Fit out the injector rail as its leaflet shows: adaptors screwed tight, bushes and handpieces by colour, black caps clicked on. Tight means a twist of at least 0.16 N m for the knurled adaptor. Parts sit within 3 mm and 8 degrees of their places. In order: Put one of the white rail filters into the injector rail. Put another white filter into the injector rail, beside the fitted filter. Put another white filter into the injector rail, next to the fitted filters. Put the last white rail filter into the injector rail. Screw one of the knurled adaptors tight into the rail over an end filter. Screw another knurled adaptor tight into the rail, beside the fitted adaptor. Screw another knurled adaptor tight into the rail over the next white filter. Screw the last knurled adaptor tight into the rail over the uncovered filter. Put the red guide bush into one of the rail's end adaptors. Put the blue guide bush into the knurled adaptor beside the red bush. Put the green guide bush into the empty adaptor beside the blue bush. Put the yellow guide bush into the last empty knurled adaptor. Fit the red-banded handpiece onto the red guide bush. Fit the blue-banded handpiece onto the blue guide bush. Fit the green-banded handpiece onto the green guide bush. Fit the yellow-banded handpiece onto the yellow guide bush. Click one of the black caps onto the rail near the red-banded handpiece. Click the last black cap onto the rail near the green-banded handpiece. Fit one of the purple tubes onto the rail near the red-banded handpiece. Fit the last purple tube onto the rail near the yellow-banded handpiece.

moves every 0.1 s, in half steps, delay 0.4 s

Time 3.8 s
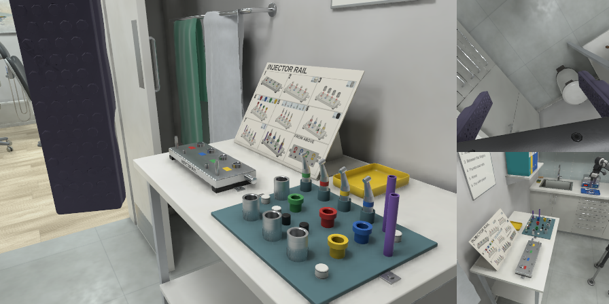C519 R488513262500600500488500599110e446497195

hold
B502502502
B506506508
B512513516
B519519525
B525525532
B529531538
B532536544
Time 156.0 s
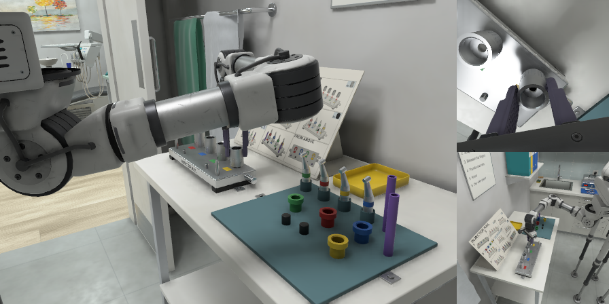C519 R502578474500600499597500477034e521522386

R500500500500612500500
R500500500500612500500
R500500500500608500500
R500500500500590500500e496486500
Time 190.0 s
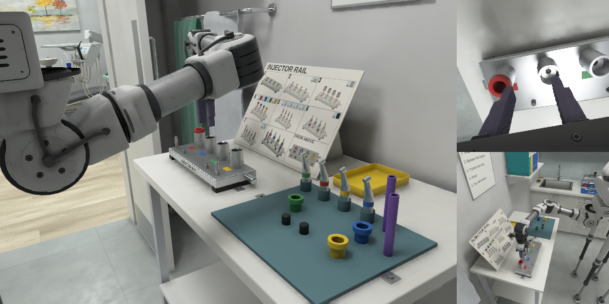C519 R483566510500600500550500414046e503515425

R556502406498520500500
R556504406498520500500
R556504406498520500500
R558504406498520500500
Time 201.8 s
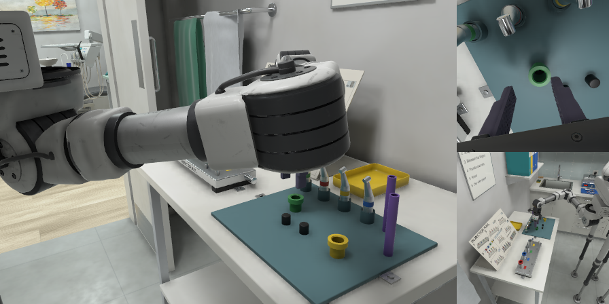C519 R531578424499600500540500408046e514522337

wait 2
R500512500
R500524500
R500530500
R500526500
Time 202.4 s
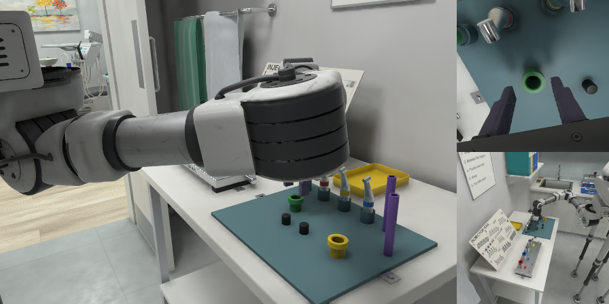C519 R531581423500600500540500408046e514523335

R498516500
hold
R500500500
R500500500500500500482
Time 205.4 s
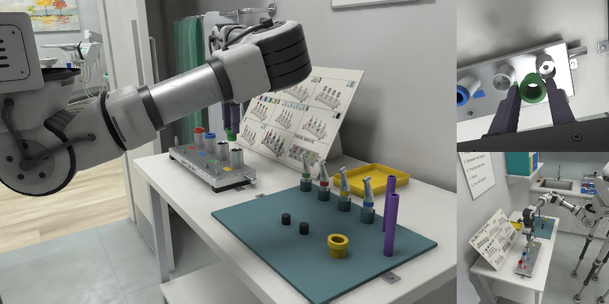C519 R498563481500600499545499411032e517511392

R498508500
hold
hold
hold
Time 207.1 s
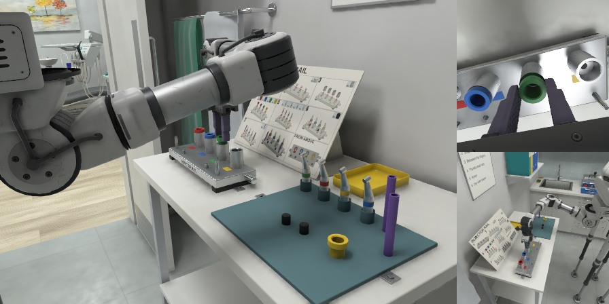C519 R493572490500600499546499411032e515514403

hold
R500502500500500500514
hold
hold
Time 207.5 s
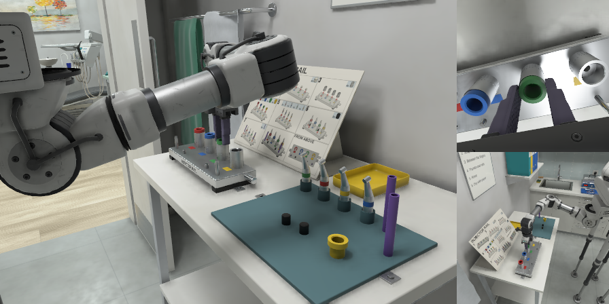C519 R493574490500600499546499411032e515516403

hold
R500498500
R502482496
R507464485e503490486
R518462458
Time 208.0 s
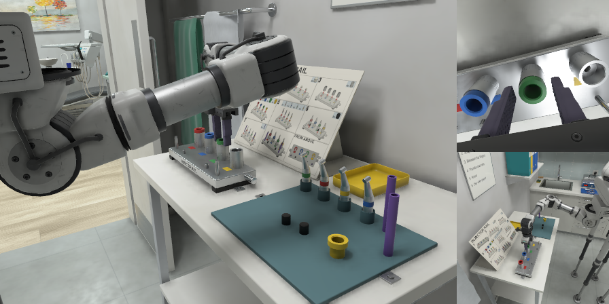C519 R493574490500600499546499411046e515516403

R532470429
R540484412
R541498404
R541506404
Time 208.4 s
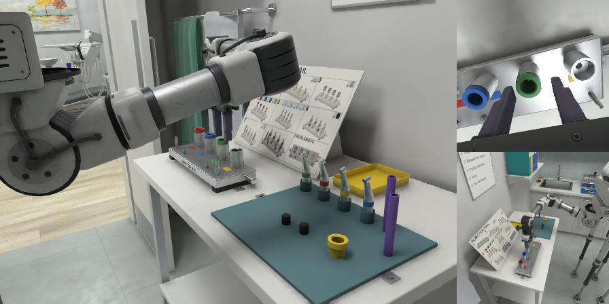C519 R494569488500600499546499411046e515514402

R543510404
R543510404
R543510402
R543510402e491518398
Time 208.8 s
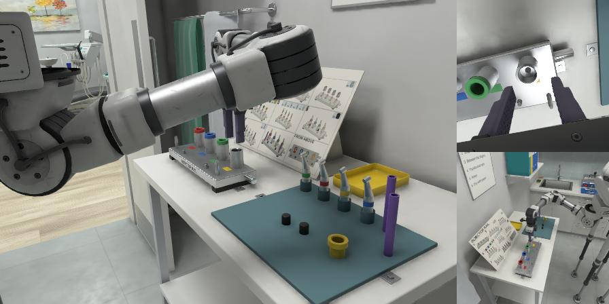C519 R503567469500600500546500411046e519512384

R543510404
R543510404
R543510404
R541510404
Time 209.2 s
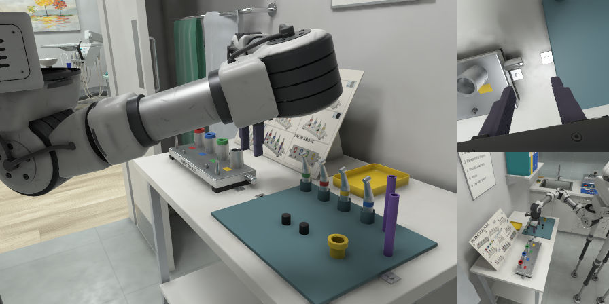C519 R512569448500600500546500411046e519514361

R543510404
R543510404
R543510402e457522422
R543508402
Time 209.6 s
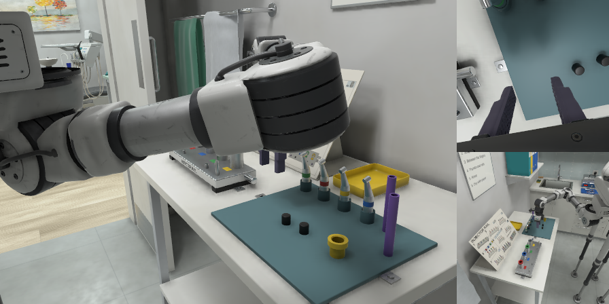C519 R521571427500600500546500411046e515518340

R543508404
R543512404
R540516408
R531524427
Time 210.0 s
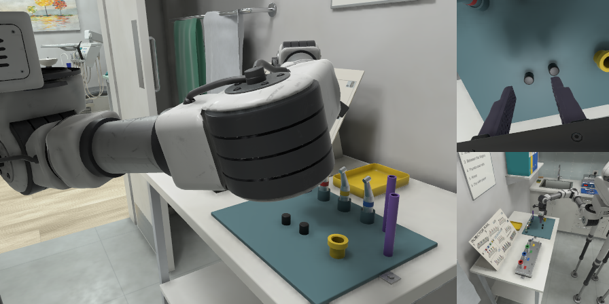C519 R530573406500600500546500411046e506521323

R523530448
R514526473
R505518489
hold
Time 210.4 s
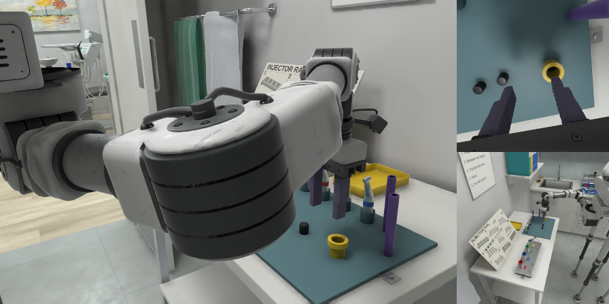C519 R539576387499600500546500411046e496525310

hold
R500500500
hold
R500502500
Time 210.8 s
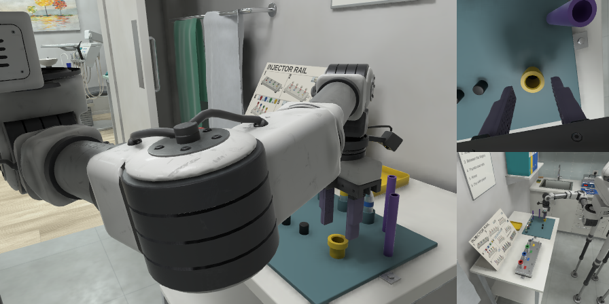C519 R541581381499600499546500411046e493528306

R500512502
R500524502
R500530500
R500526500
R498516500
hold
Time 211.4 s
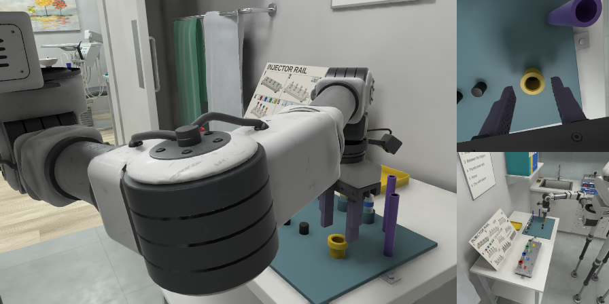C519 R541582382499600499546500411046e493528306

hold
R502500500500500500482
hold
R500500500
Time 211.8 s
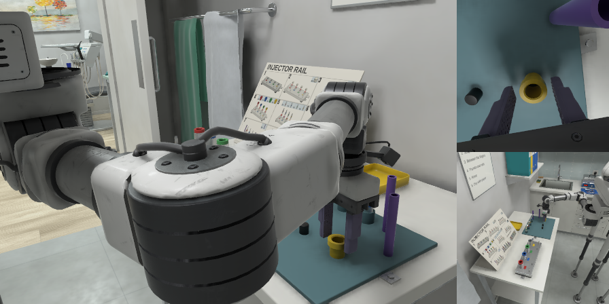C519 R541587382499600499546500411046e493531306

hold
hold
hold
R500500500500500500494
hold
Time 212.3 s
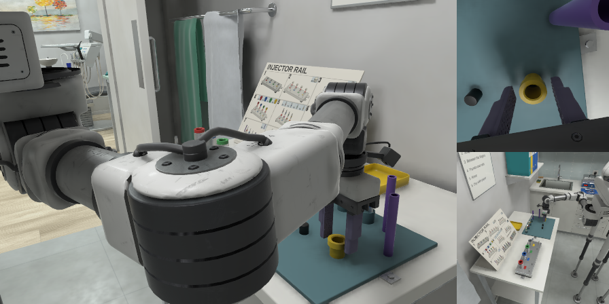C519 R541587382499600499546500411046e493531306

R500496500
R498478504
R493460515
R482450542e520482520
R470450571500498500500e533478535
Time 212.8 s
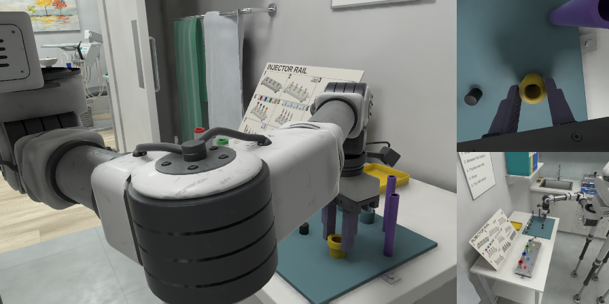C519 R541587382499600499546500411031e493531306

R462462590
R459472598500498500500
R459478600
R457482600502498500500
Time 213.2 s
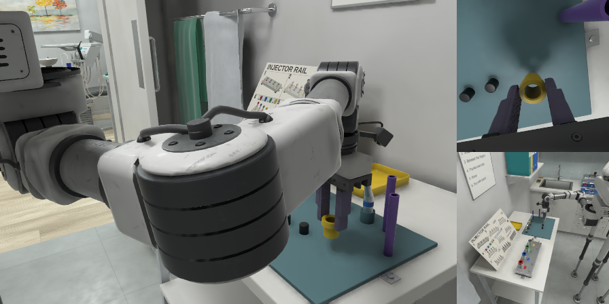C519 R538579388500600500546500411031e495528308

R457484600502496500500
R457482600
R457482600500498500500
R457482602500498500500
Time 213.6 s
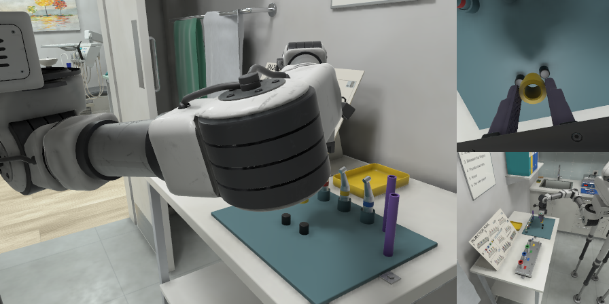C519 R530573408500600499547499412031e505522321

R457482602
R457482600502498500500
R459484600502496500500e519494599
R459484600
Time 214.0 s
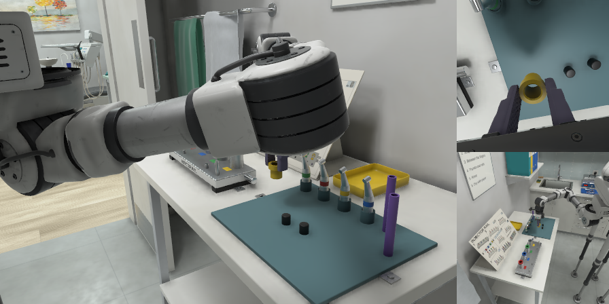C519 R521569430500600499549499413031e514517338

R457484600500498500500
R459488598500498500500
R466500584
R474514563
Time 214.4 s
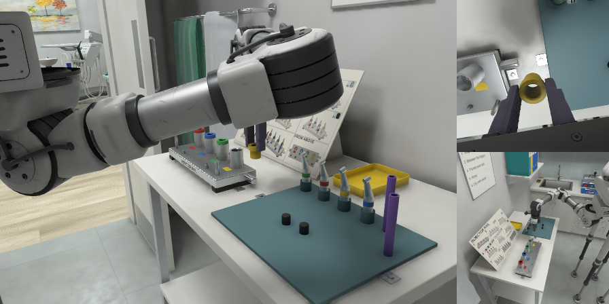C519 R512565452500600499551499414031e519514360

R485518534
R493516513
R500510502
hold
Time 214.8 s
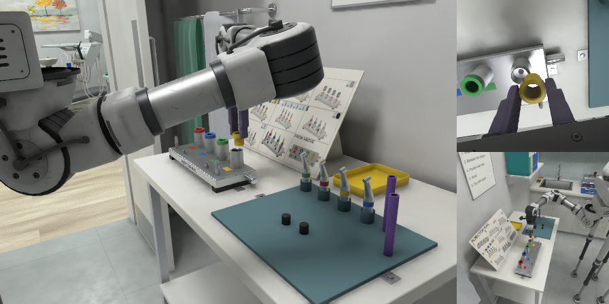C519 R504564471500600499552499415031e519512381

hold
hold
hold
R500504500
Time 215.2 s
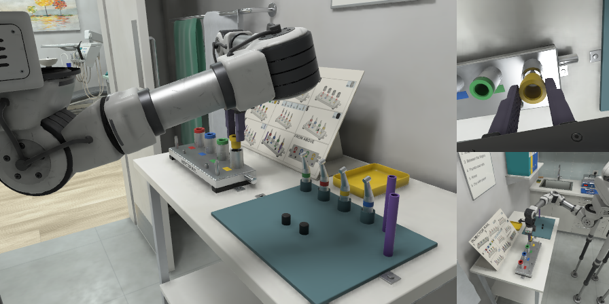C519 R502567474500600499552499414031e519513386

R500508500
R500510500
R500512500
R500512500
R500512500
R500512500
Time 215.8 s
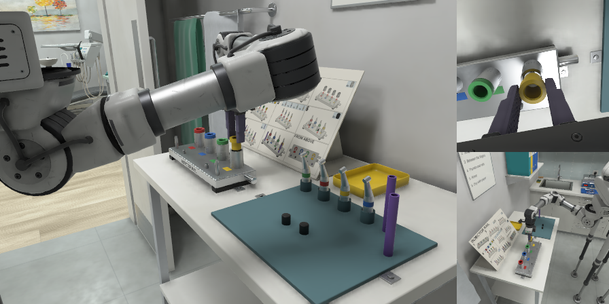C519 R502568474500600499552499414031e519513386

R500512500
R500512500
R500512500
R500510500
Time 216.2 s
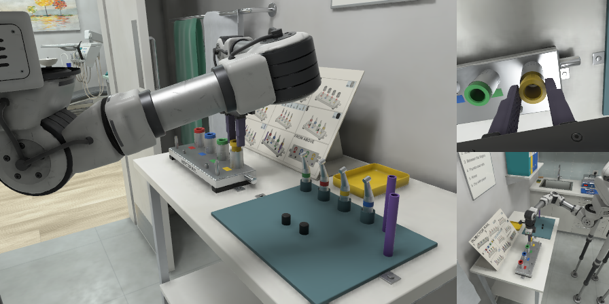C519 R502571474500600499552499415031e519515386

R500508500
hold
hold
R500500500500500500513
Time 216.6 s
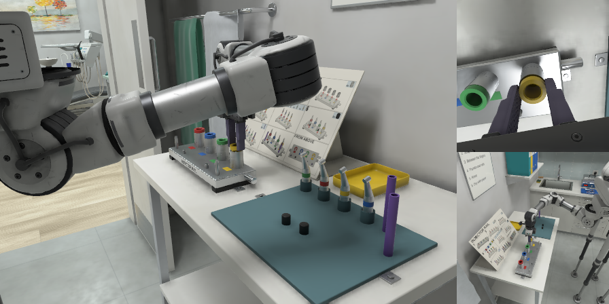C519 R502573474500600499552499414031e520516386

hold
hold
hold
R500498500
R504482498
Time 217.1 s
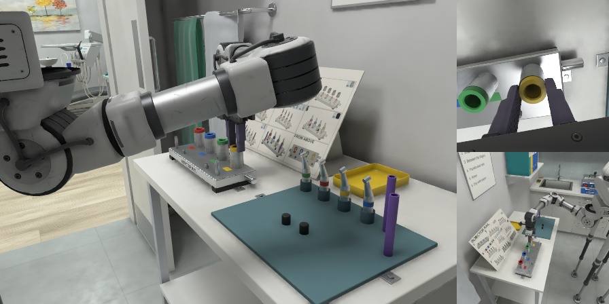C519 R502574474500600499552499414032e520516386

R511464491500500500488
R533456471500502500500
R556458453
R573468441500504500500
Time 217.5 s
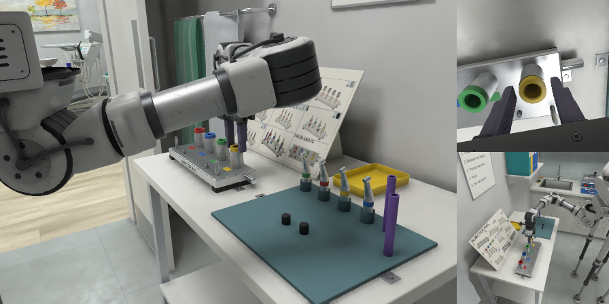C519 R502573474500600499552499415044e520516386

R578480434
R580490432500504500500
R582492432e500514438
R582492432500504500500e497510442
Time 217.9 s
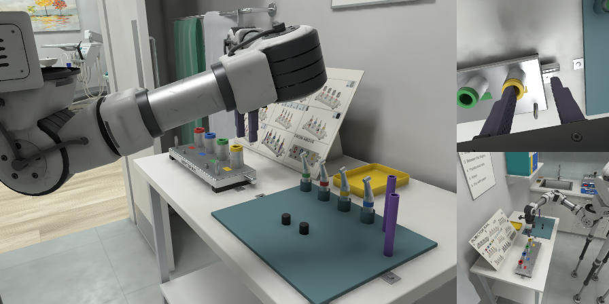C519 R511565466500600500551500414040e520513379

R580494434e495508448
R580496434498504500500
R576500437
R563512446500502498500
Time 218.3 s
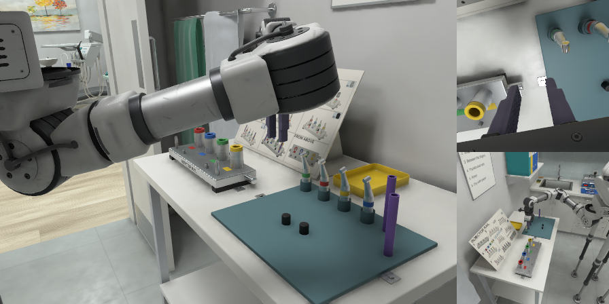C519 R528562452500600500549500413032e520513365

R545520462500502498500
R524520480
R509518493
hold
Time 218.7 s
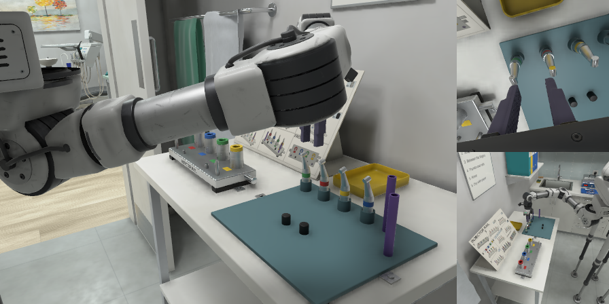C519 R545562438499600500547500412032e519515355

hold
hold
R500520500
R500544500
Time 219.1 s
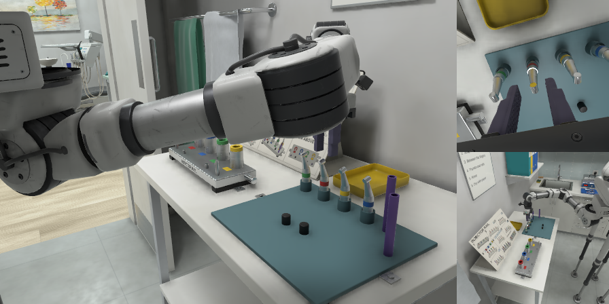C519 R549566435500600500546500411032e518517351

R500564500
R500572502
R500562500
R500544500
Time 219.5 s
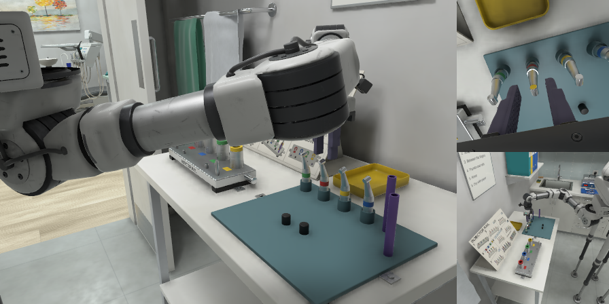C519 R549569434500600499546500411032e518518351

R500522500
hold
R500500500
R500500500500500500480
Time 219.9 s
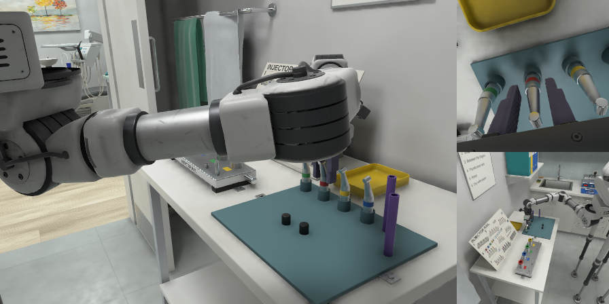C519 R549582435500600499546499411032e519524350

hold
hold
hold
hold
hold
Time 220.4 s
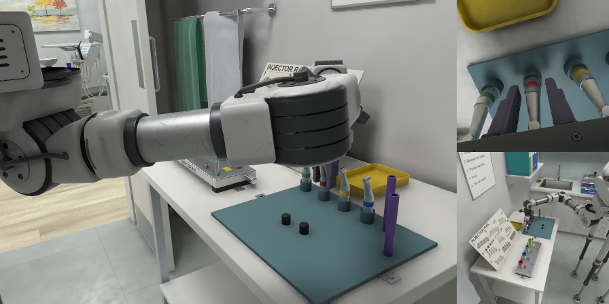C519 R549584435500600499546500411032e520526350

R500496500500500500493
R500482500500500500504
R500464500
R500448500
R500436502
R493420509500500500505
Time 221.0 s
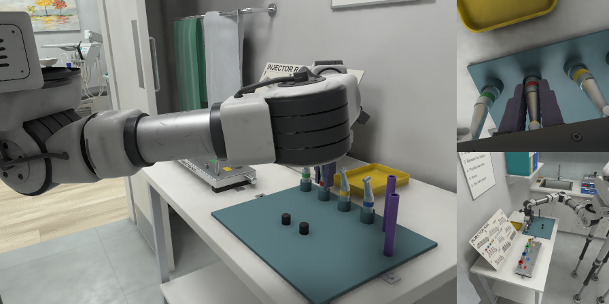C519 R549584435500600499546499411016e520526350

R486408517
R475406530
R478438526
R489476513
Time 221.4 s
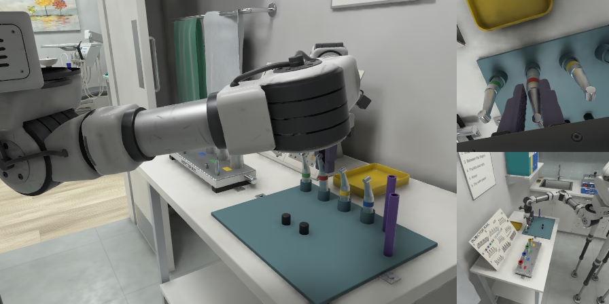C519 R549573435500600500546500411018e519521351

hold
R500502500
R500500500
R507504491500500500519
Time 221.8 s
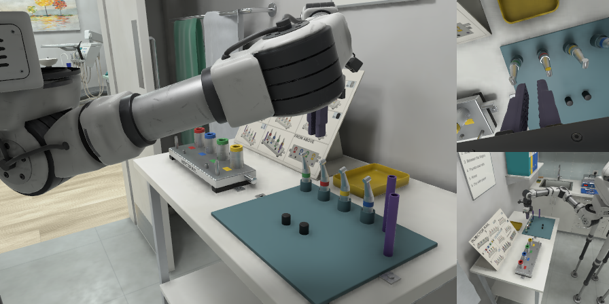C519 R545556440500600500546499411013e518511355

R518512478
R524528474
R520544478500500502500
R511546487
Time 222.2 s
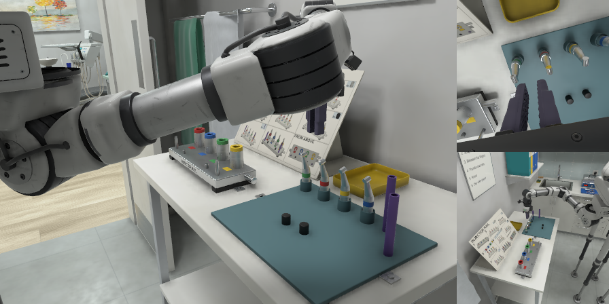C519 R545555440500600499546499411013e518511356

R505534493
R502518498
hold
hold
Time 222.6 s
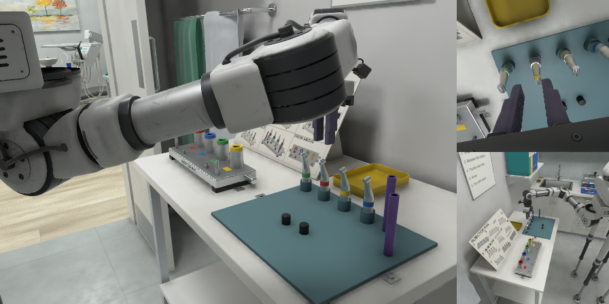C519 R549561435500600500546500411031e518514352

hold
R500520500
R498544500
R500564500
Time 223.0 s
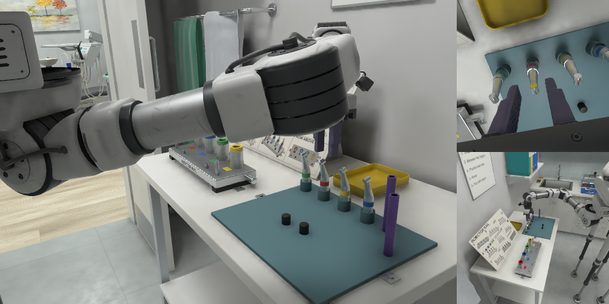C519 R549566435499600500546500411032e518517351

R500570500
R500562500
R500544500
R500522500
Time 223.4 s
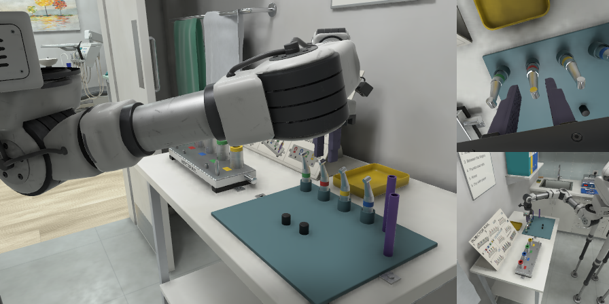C519 R549570435499600500546500411032e519519351

hold
R500500500
R500500500500500500481
hold
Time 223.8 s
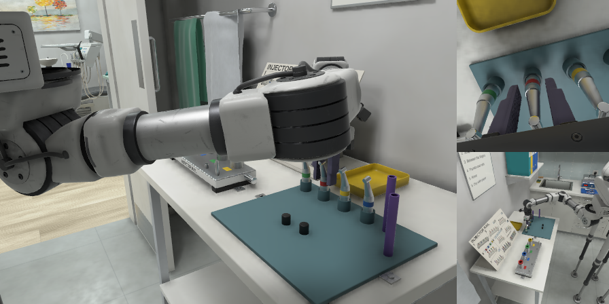C519 R549583435499600499546500411032e520525350

hold
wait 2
R500500500500500500493
hold
hold
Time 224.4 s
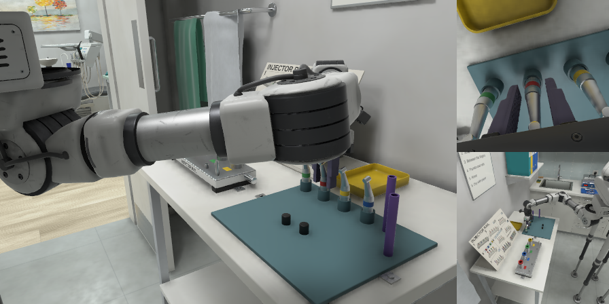C519 R549584435499600500546500411026e520525350

R500496500
R500482500
R500464500
R500448500
R498436502
R493420509
